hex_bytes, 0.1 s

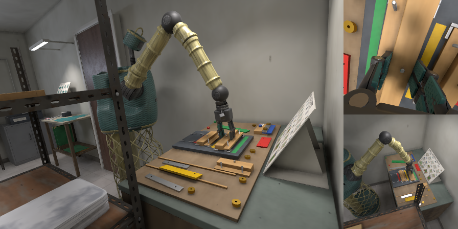R 263 332 922, 9 100 -3, -79 9 60, 45. Camera 404, -2 19 98, 99 12 0

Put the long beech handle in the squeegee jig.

80080B81680383E7FBB04
